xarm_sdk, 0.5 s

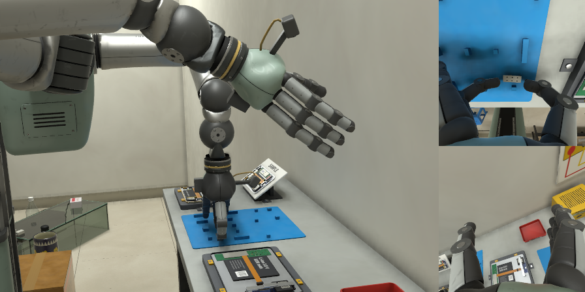R 441 -486 1189, 86 -9 -50, -29 -90 -33, 126, tips 0 -75 145, 23 74 147, 0 74 147, -23 74 147. L 387 -81 865, -1 0 -100, -18 -98 0, 36, tips 0 28 129, 23 -103 129, 0 -26 130, -23 -103 129. Base. Camera 82 -1180 1298, 27 94 -20, 96 -28 -4
right.set_servo_cartesian([440.5, -485.9, 1188.5, -147.0, -53.3, -45.2])
right.set_gripper_position(850)
right.move_thumb(0.0, -75.3, 145.1)
right.move_index(23.0, 73.6, 146.7)
right.move_middle(0.0, 73.6, 146.7)
right.move_ring(-23.0, 73.6, 146.7)
left.set_servo_cartesian([387.2, -81.0, 864.7, 180.0, 0.7, -10.3])
left.set_gripper_position(246)
left.move_thumb(0.0, 28.0, 128.6)
left.move_index(23.0, -102.7, 129.0)
left.move_middle(0.0, -26.2, 130.4)
left.move_ring(-23.0, -102.6, 129.0)
base.move(0.0, 0.0, 0.0)

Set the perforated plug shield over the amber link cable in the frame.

left.set_servo_cartesian([387.5, -81.5, 857.4, 179.9, 0.6, -10.3])
left.set_gripper_position(247)
left.move_thumb(0.0, 28.7, 128.8)
left.move_index(23.0, -102.9, 128.7)
left.move_middle(0.0, -26.0, 130.4)
left.move_ring(-23.0, -102.2, 129.1)
base.move(0.0, 0.1, 0.0)
